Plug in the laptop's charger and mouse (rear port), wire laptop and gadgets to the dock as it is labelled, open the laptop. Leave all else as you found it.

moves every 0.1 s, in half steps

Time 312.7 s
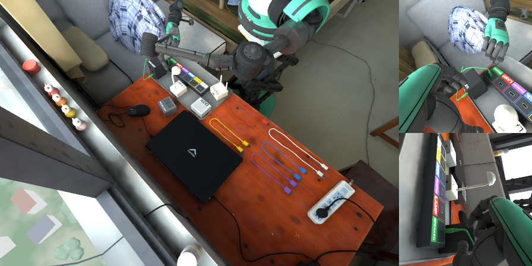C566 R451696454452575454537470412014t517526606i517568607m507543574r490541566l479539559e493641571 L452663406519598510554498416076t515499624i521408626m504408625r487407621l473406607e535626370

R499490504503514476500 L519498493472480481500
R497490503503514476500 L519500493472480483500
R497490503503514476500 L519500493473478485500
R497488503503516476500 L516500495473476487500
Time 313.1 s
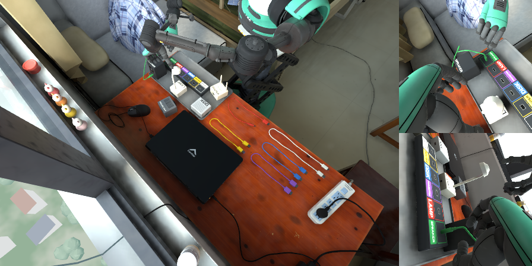C566 R451695455462584461523467408014t518526606i517568607m507543574r490541566l479539559e492640570 L457663404532594495564474427076t515499624i521408626m504408625r487407621l473406607e535620370

R497488503503516478500 L516498495472476489500e503468505
R496490505503516478500 L516500495472476489500e504468508
R498490506503516478500 L517500493473474492500e505470506
R496490505503516478500 L517500493473474494500e506468506
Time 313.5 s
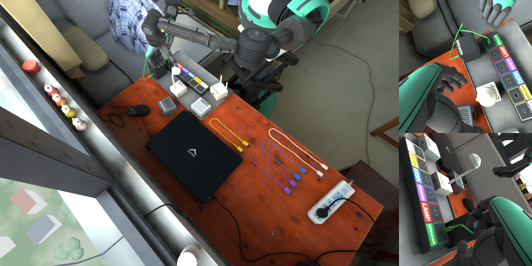C566 R451693456472590467506467406014t518526606i517568607m507543574r490541566l479539559e492639570 L461663403542589483573456447076t515499624i521408626m504408625r487407621l473406607e536614371

R497490503503516478500 L519500493471474497500e507468504
R497490503501516477500 L518500495473472500500
R497488503501516477500 L517498493474472502500
R496490505503516478500 L517498493474472502500
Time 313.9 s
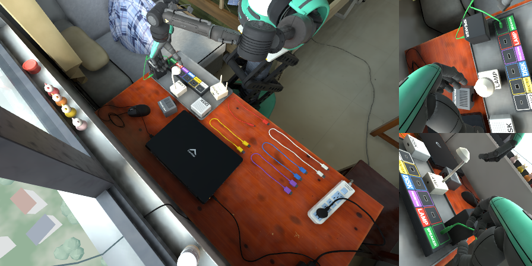C566 R450691457484594471490469406014t517526606i517568607m507543574r490541566l479539559e491639570 L465663401547585475580447473076t515499624i521408626m504408625r487407621l473406607e538608372

R498490506502518480500 L519500493474472504500
R498490506502518480500 L516500495475472507500
R497490503502518480500 L517500493474472509500
R497492503502518480500 L517500493476472511500
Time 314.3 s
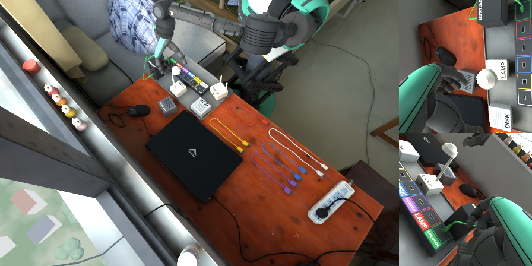C566 R450689458495596474473474407014t517526606i517568607m507543574r490541566l479539559e491639570 L469663399550581469585448500076t515499624i521408626m504408625r487407621l473406607e539603373

R496492505502518480500 L517498493475474513500
R496490505502518480500 L516498495476474516500
R498490506502518482500 L516498495476474516500e506472514
R498490506502520482500 L516500495476474516500
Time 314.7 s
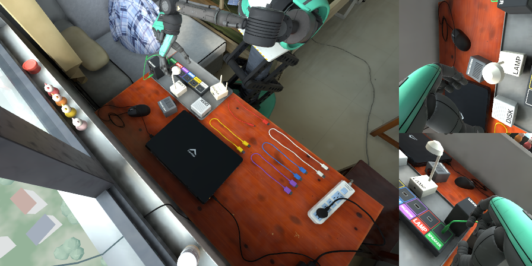C566 R450688459506597476458480411014t518526606i517568607m507543574r490541566l479539559e491640569 L472663397548580464588459526076t515499624i521408626m504408625r487407621l473406607e540598375

R496490505502520482500 L516500495476474518500
R496492505502520480500 L516502495478474518500
R496490505502520482500 L517502493478474518500
R496490505502520482500 L516504495476476518500
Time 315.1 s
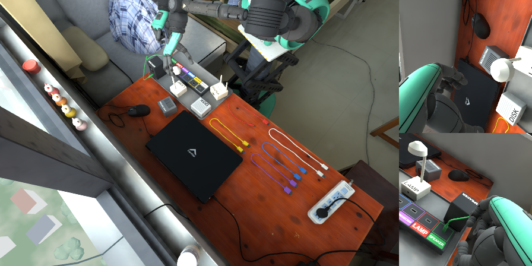C566 R449686460515596476445488418014t517526606i517568607m507543574r490541566l479539559e490640569 L475663396545580460585474545076t515499624i521408626m504408625r487407621l473406607e540594379

R498492506502518482500 L516506495476476516500
R498494506501518484500 L516508495476474516500
R498494506502516486500 L514516496479478514500
R499494504502512488500 L509526497486484510500e485502522
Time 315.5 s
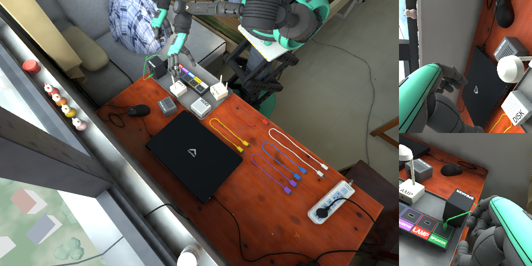C566 R449684461524594474432497427014t517526606i517568607m507543574r490541566l479539559e490640569 L479666395544577454576496564076t515499624i521408626m504408625r487407621l473406607e538593383

R499496502500508492500 L505524497492490506500e488502517
R500498500 L503512499e494504506
hold
hold
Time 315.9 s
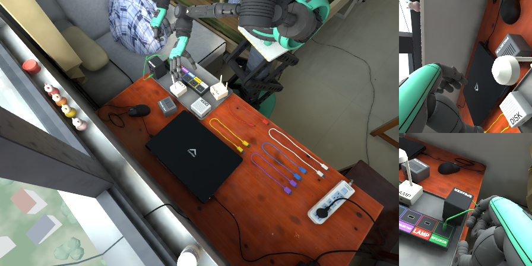C566 R449684461527593473429500429014t517526606i517568607m507543574r490541566l479539559e490640568 L479669394544576453573500568076t515499624i521408626m504408625r487407621l473406607e536594385

R500498500
B502496500
B506485501
B512471502
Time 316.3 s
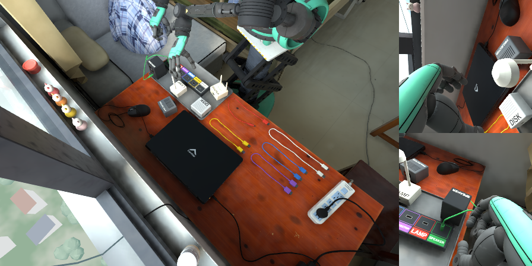C566 R447683463526593474429500429014t518526606i517568607m507543574r490541566l479539559e488640570 L477669395543577453573500568076t515499624i521408626m504408625r487407621l473406607e534594387

B517458502
B521451502
B521450503
B518457503
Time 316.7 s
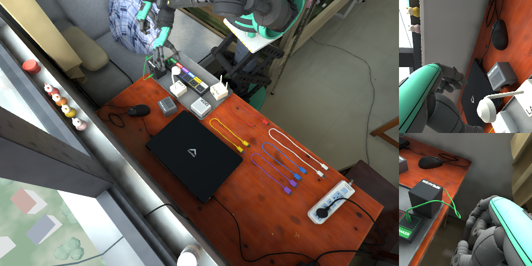C566 R427684476527593474430500429014t517526606i517568607m507543574r490541566l479539559e470640582 L458669409544576453573500568076t515499624i521408626m504408625r487407621l473406607e518594399

B513469502
B507484501
hold
hold
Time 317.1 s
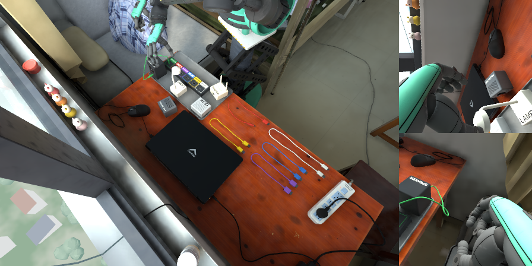C566 R423684480527593474430500428014t518526606i517568607m507543574r490541566l479539559e462640587 L454669413545576453573500569076t515499624i521408626m504408625r487407621l473406607e511594405

hold
L499500502
hold
hold
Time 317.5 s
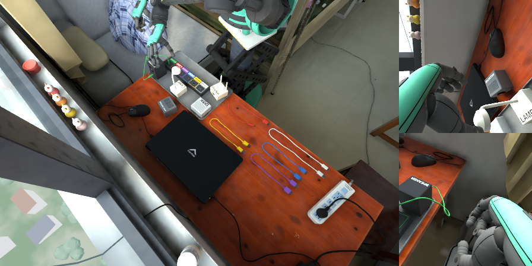C566 R423684479527593474430500428014t518526606i517568607m507543574r490541566l479539559e463640587 L454669413544576453573500569076t515499624i521408626m504408625r487407621l473406607e511594404

hold
hold
hold
hold
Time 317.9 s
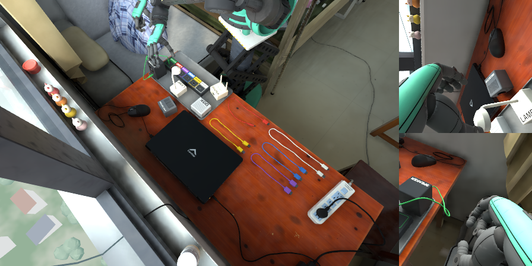C566 R423684479527593474430500428014t517526606i517568607m507543574r490541566l479539559e463640587 L454669412544576453573500569076t515499624i521408626m504408625r487407621l473406607e511594404

hold
Le497520482
Le496538467
Le493544469
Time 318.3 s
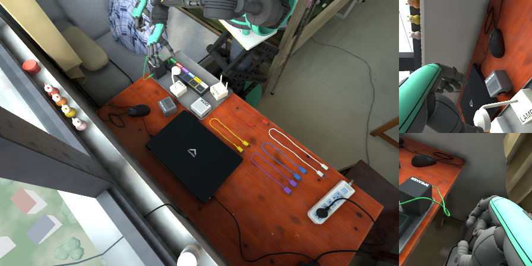C566 R423684479527593474430500428014t518526606i517568607m507543574r490541566l479539559e463640587 L454669413544577453573500569076t515499624i521408626m504408625r487407621l473406607e511598401

hold
Le498512493
hold
hold
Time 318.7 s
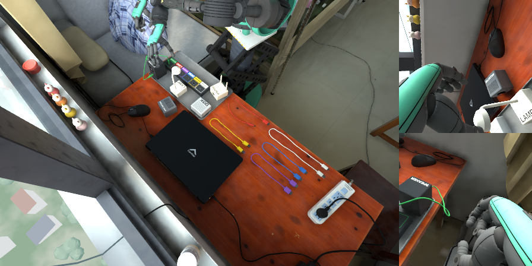C566 R423684479527593474430500428014t518526606i517568607m507543574r490541566l479539559e463640587 L454669413544576453573500569076t515499624i521408626m504408625r487407621l473406607e510601399

hold
R503508499 L501520498
R503516499 L501544498
R503520497 L503568499
